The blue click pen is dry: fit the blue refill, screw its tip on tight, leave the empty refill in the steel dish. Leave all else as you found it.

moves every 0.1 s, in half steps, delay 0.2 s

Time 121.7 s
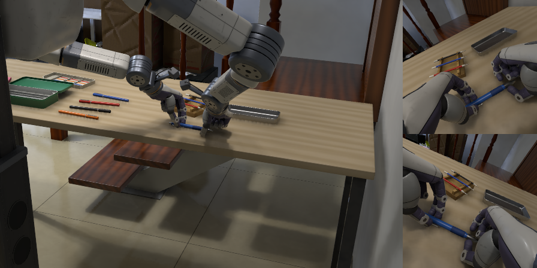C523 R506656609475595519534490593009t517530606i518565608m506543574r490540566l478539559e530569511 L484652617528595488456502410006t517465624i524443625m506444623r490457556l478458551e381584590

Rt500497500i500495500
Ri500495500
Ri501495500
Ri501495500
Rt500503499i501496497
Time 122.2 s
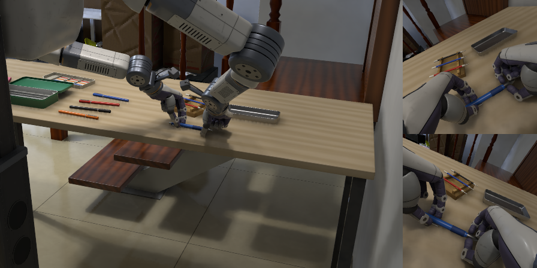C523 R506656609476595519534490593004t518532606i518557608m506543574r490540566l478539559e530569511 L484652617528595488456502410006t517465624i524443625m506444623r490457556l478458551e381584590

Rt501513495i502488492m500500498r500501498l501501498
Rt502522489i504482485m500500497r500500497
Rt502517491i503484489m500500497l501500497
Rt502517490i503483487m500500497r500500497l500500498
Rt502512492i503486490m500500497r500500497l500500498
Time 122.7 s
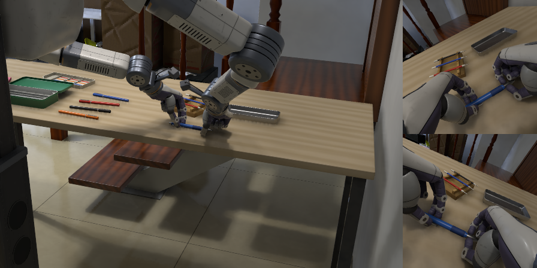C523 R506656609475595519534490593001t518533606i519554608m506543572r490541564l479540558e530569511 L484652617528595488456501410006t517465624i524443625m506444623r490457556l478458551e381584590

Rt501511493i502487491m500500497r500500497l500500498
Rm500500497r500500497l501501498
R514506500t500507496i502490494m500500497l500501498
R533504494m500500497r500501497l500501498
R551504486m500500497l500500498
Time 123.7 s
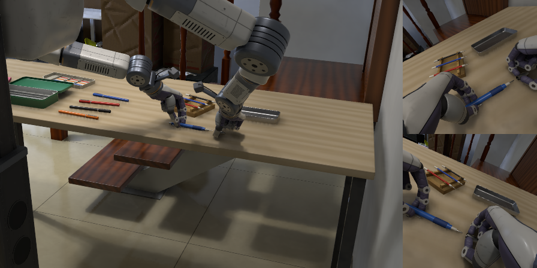C523 R518656606475595519534490593000t518534606i524554608m506545563r490542556l478542551e533563510 L484652617528595488456502410006t517465624i524443625m506444623r490457556l478458551e381584590

R534508545
R527512545t503507495i496491495
R519512532
R512508518
hold
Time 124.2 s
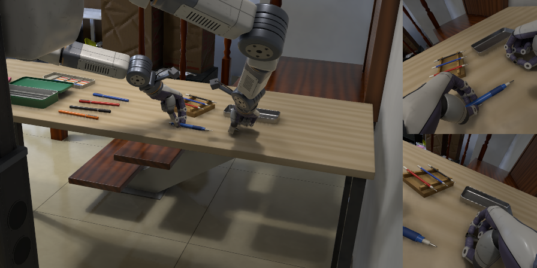C523 R527656615475595519534490593000t518535606i519555608m506545563r490543556l478542551e533559522 L484652617528595488456501410006t517465624i524443625m506444623r490457556l478458551e381584590

hold
hold
R502508504t500504498i501495497
Rt500500501i500499500
Rt500498500i500502500
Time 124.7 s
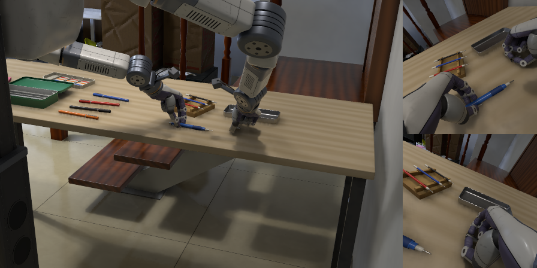C523 R528656616475595519534490593000t519535606i519555608m506545563r490543556l478542551e533559523 L484652617528595488456501410006t517465624i524443625m506444623r490457556l478458551e381584590

Rt500495501i499504500
Rt500494500i499507499m500499503r500499502l500499501
Rt499495500i499507499m500500506r500496503l501497503
Ri499503500m500500506r500498506l500498505
Rt498497500m500500506r500499504
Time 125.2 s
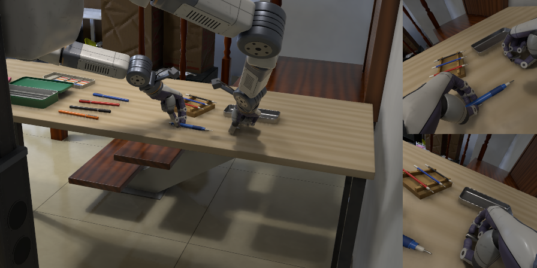C523 R528656616475595519534490593007t519531606i518560608m506544564r490543556l478541551e533559523 L484652617528595488456501410006t517465624i524443625m506444623r490457556l478458551e381584590

Rt498498501i500499500m500499505r500500503l500500502
Rm500500502r500500502l501500502
Rm500500502r500500502
Rt499500501m500500502r500500502
R503496502r500500502l500500502
R502474501r500500502
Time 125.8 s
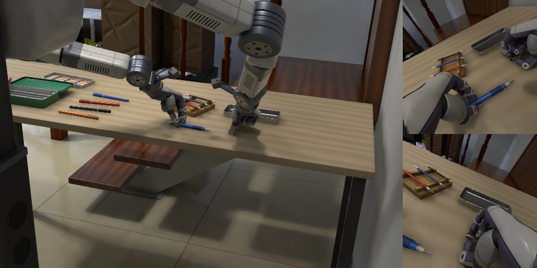C523 R528656616475595519534490593011t517527606i518563608m506544572r490540563l479539557e533559523 L484652617528595488456502410006t517465624i524443625m506444623r490457556l478458551e381584590

R482468498t500502500r500500502l500500502
R450482488t501503500
R426500481499498502500
R423506479e494522467
R434512484500498500500e491524477
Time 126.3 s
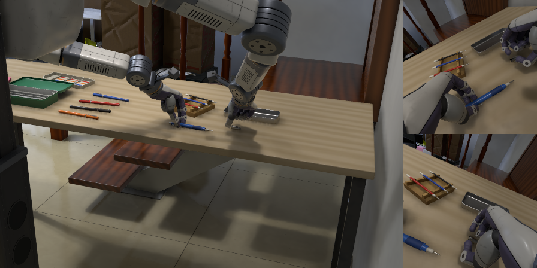C523 R522650614475595519534490593009t517529607i518563608m506543574r490540566l478539560e534558518 L484652617528595488456501410006t517465624i524443625m506444623r490457556l478458551e381584590

R452520489
R473530494
R493536500
R502532504
hold
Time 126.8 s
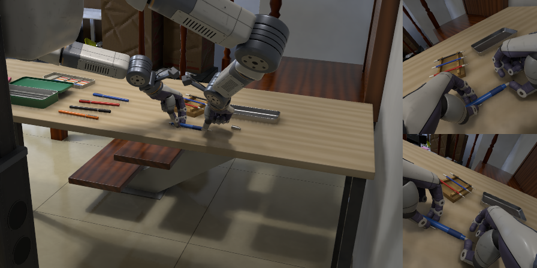C523 R506654609476595519533490594008t518530607i518563608m506543574r490540566l479539560e531566512 L484652617528595488456501410006t517465624i524443625m506444623r490457556l478458551e381584590

hold
Rt500503500i501495500
hold
Rt500503500i501495500
Rt499503500i500495500
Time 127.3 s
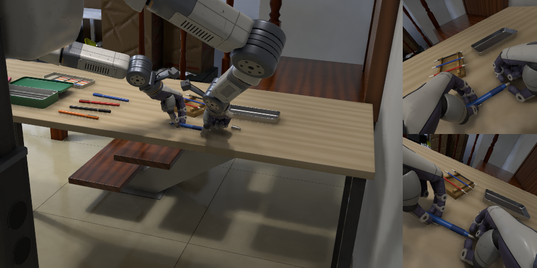C523 R506656609475595519533490594004t518533606i518560608m506543574r490540566l479539560e531567512 L484652617528595488456502410006t517465624i524443625m506444623r490457556l478458551e381584590

R505508503i500495500
Rt499502500i500495500
Rt500502501i500500499
Rt500503501i500501500
hold
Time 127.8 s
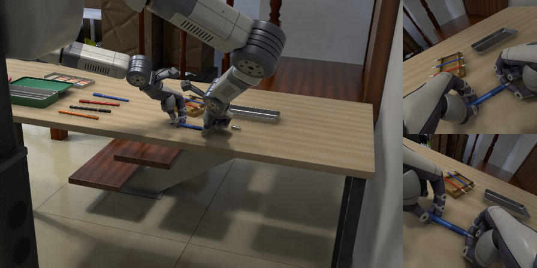C523 R506656609475595519533490594000t518536606i519555608m506543574r490540566l479539560e531567512 L484652617528595488456501410006t517465624i524443625m506444623r490457556l478458551e381584590

Rt500504500
Rt500500499i501497498l500500499
Rt500502498i501495497m500500497r500500498l500500498
Rt500503498i501494497r500500497l501500497
Rt500502499i500497499m500500497
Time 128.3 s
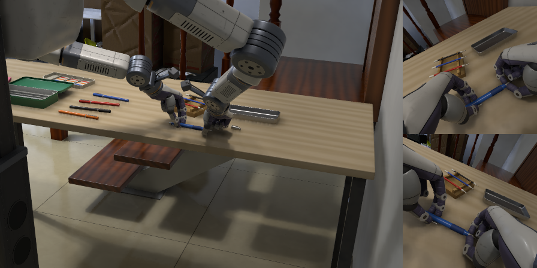C523 R506656608475595519533490594000t518538606i519556608m506544574r490540566l478539559e531567512 L484652617528595488456502410006t517465624i524443625m506444623r490457556l478458551e381584590

Rm500500497r500500497l501501497
Rt500501500m500500497r500500497
Ri500498499m500500497
R508506503r500501498l500501499
R526506498t500502499i501497498m500500498l500501499
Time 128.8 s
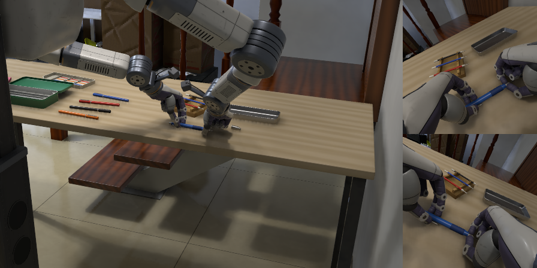C523 R506656609475595519533490594000t518538606i519555608m507544568r490540561l479540555e530567512 L484652617528595488456501410006t517465624i524443625m506444623r490457556l478458551e381584590

R548506489l500501498
R567504483t500501499i500498499r499501499l500500499
R573504482
R576502481t500502499
R573502482
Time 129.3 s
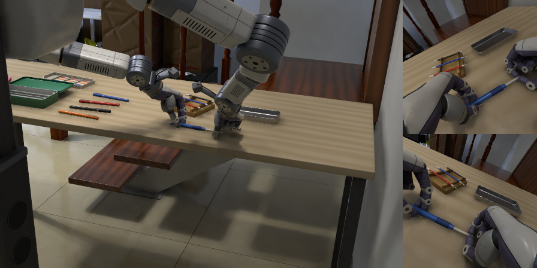C523 R518656605475595519533490594000t518538606i519554607m507544566r490542559l478541553e533563510 L484652617528595488456501410006t517465624i524443625m506444623r490457556l478458551e381584590

R570502482
R562504484
R552500487i500497499
R543488490
R539462493t500503499m500501499r500500499
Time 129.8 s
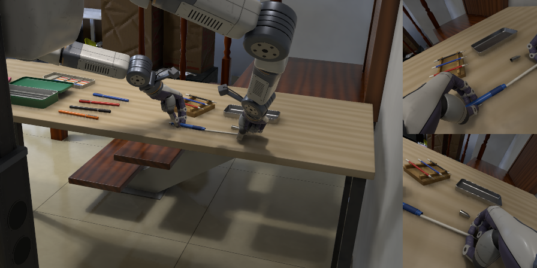C523 R534655599475595519533490594000t518538606i519554607m507544566r490542559l478541553e536556509 L484652617528595488456501410006t517465624i524443625m506444623r490457556l478458551e381584590

R536438498499498502500l500500499
R533436515497498501500i501497498r500501499
R531450536496498499500m500500499r500501499
R528468558494498501500e501456566
R530486584492498502500t500502499i500498499m500499500l501500501e488470599
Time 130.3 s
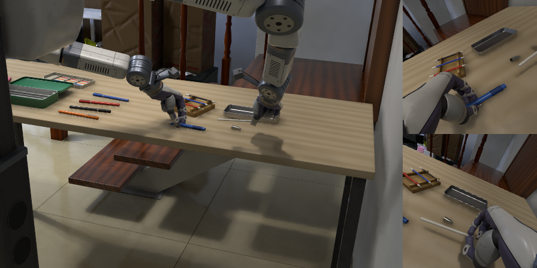C523 R542641601475595518532491594000t518538606i519554608m507545565r490542558l478541552e540541513 L484652617528595488456502410006t517465624i524443625m506444623r490457556l478458551e381584590

R531502601488498499500m500500502r500499501e474486623
R531506611489498498500m500500502
R528512608491498499500t501503499
R525518602491498499500i501497499e441546605
R522522588491498499500t501504498i501496498m500500498r500501499l500500499e437570585
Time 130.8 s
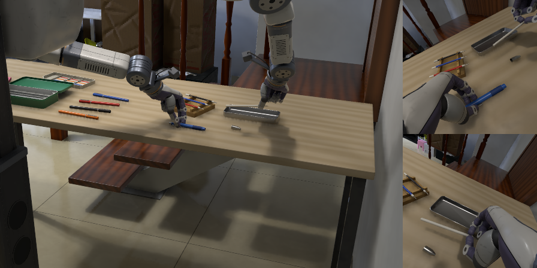C523 R549638624475596510530498595000t518538606i519554608m507544567r490541559l479541553e532538542 L484652617528595488456501410006t517465624i524443625m506444623r490457556l478458551e381584590

R520522570t501505498i501495497r500501498e436578565
R518520548496500499500m500500497l500501498e436572548
R512514525m500501498r500501498e461544525
Rt500504498i500496498e488514507
Rt500502499i500498499r499500500
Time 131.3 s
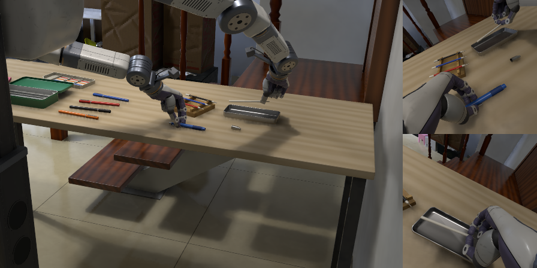C523 R552642639475597504528503596000t518538606i519554608m507545564r490543557l478542551e517555558 L484652617528595488456501410006t517465624i524443625m506444623r490457556l478458551e381584590

Rm500499502r500499502l501499502
Rm500499503
Rm500499503r500499502l501499502
R505508506m500500502r500500502
hold
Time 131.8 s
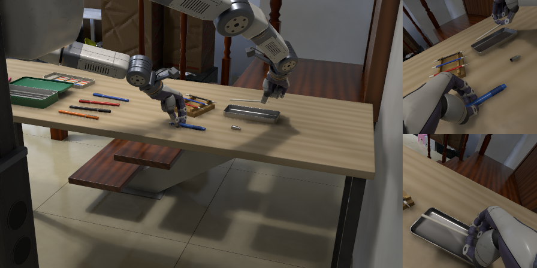C523 R552642639476597505529502596000t518538606i519554608m507544566r490542559l479541553e517555558 L484652617528595488456501410006t517465624i524443625m506444623r490457556l478458551e381584590

hold
R507506505
hold
hold
hold
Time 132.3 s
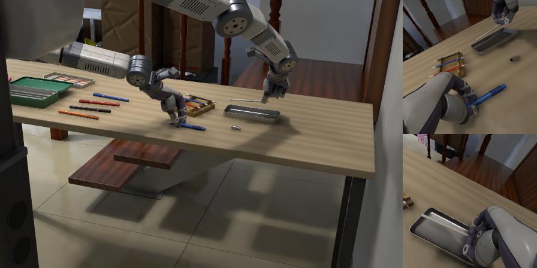C523 R552642639476597505529502596000t518538606i519554608m507544567r490542560l479540554e516556558 L484652617528595488456501410006t517465624i524443625m506444623r490457556l478458551e381584590

hold
Re516490494 Le502516494
Re524486490 Le499524497
R505506503e524486490 Le497528498
Re521488490 Le497530498
Re521490490 L496540499e496534499
Re520494492 Le494538501
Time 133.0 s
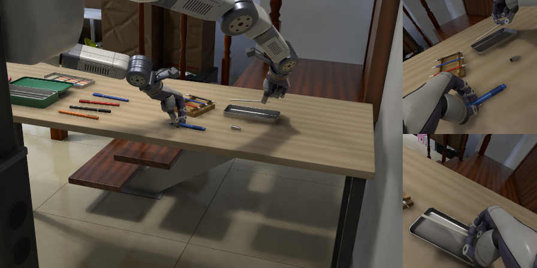C523 R552642639476597505529502596000t518538606i519554608m507544567r490542560l479540554e520554557 L484652617528595488456502410006t517465624i524443625m506444623r490457556l478458551e380587591

Re518496491 Le493538503
Re517498490 Le495540504
R504504505e516498491 Le495542504
Re513500492 Le495542504
Re511502491 Le495540504
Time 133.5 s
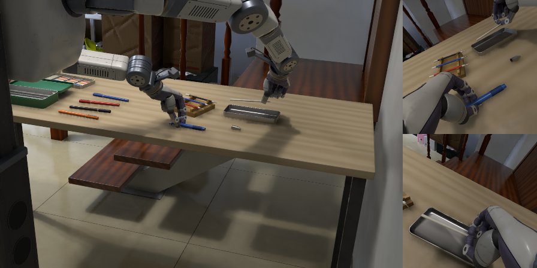C523 R552642639476597505529502596000t518538606i519554608m507544567r490542560l479540554e525552554 L484652617528595488456502410006t517465624i524443625m506444623r490457556l478458551e378594595

Re508504491 Le497540505
R505506503e508506491 Le497540505
Re506506492 Le497542505
Re506508492 Le498542503
Re505508493 L496542499e499538502
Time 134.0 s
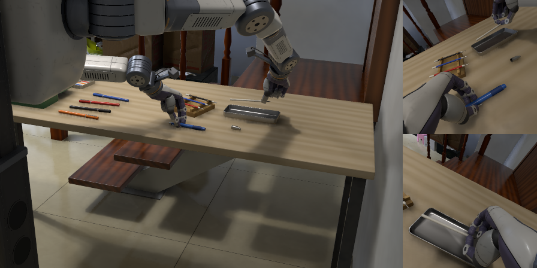C523 R553642639476597505529502596000t518538606i519554608m507544567r490542560l479540554e528554552 L484652617528595488456502410006t517465624i524443625m506444623r490457556l478458551e376604599

Re503508492 Le499534502
R505508503e502508494 Le498532499
Re502508494 Le498530499
Re503508492 Le499526497
Re502508494 Le498524496
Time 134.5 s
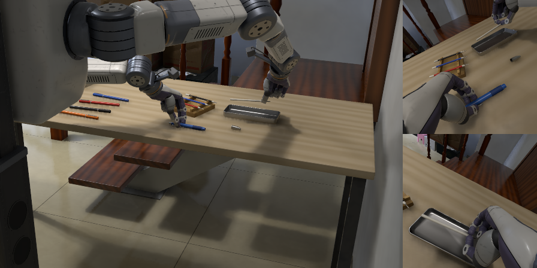C523 R553642639476597505529502596000t518538606i519554608m507544567r490542560l479540554e529556550 L484652617528595488456502410006t517464624i524443625m506444623r490457556l478458551e376610601

hold
R502508504
hold
L496544499
hold
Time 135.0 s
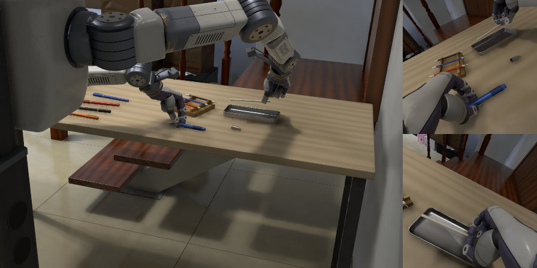C523 R553642639476597505529502596000t518538606i519554608m507544567r490542560l479540554e529557549 L484652617528595488456502410006t517464624i524443625m506444623r490457556l478458551e376611602

hold
R507520507498500492500
R512534511497500483500
R511544512494500481500
R510546510494500481500
R505546506494500484500
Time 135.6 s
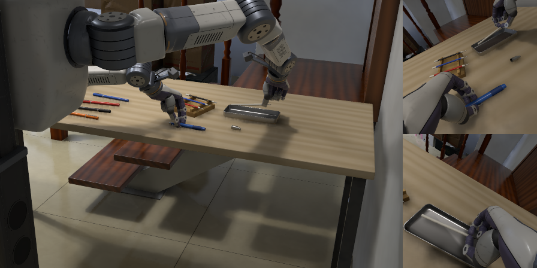C523 R554646640483599504529501596000t518538606i519554608m507544567r490542560l479540554e528557551 L484652617529595488456502410006t517464624i524443625m506444623r490457556l478458551e376611602

R504540505496500488500
R502528504497500493500
hold
hold
hold
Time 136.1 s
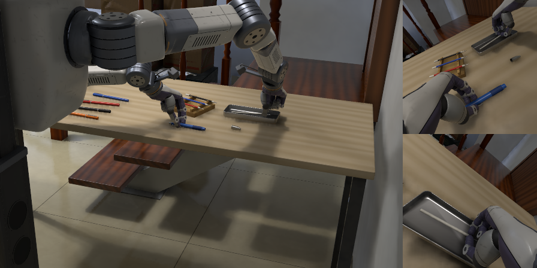C523 R555653641494600500529502596000t518538606i519554608m507544567r490542560l479540554e526561555 L484652617529595488456502410006t517464624i524443625m506444623r490457556l478458551e376611602

hold
hold
hold
R503506502
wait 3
Rt500501500i500499499
Rt501500500i500499500
Rt500498500i500502500
Rt500495500i500504500
Ri499505500
Ri499505500m500500503r500500502l500500502
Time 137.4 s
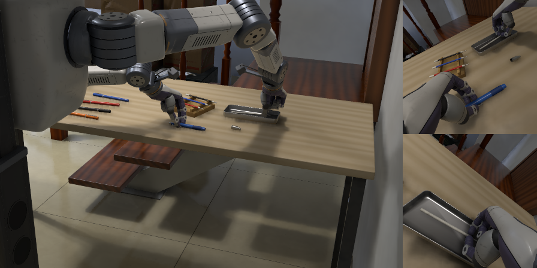C523 R555653641494600500529502596000t518537606i519555608m507544567r490542560l479540554e526561554 L484652617529595488456502410006t517464624i524443625m506444623r490457556l478458551e376611602

Ri499504500m500499504
Ri500504500m500500502
Ri499504501m500500501r500499501l500499501
Rt499498501r500499501
Ri499504501
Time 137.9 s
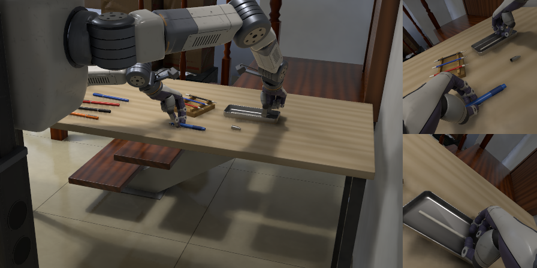C523 R555653641494600500529502596002t518535606i518559607m507544570r490542562l479540556e526561554 L484652617529595488456502410006t517464624i524443625m506444623r490457556l478458551e376611602

Rt499497501
R503498502501500503500e508500488
R505478503502500508500
R505458506503500514500t500499500i500500501m500500501r500500501l501500501
R505444506505500521500t500501500i500498500m500500503r500500502l501500502
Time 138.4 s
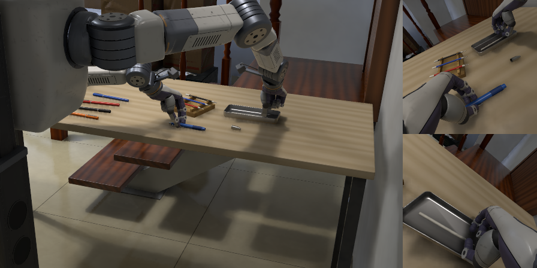C523 R555651640492600501529502596006t517532607i518563608m507544570r490541562l478539556e527560552 L484652617529595488456502410006t517464624i524443625m506444623r490457556l478458551e376612602

R504444505506500523500
R506456502504500519500r500500502l500500502
R503476502504500512500m499500502
R502492504r500499501
hold
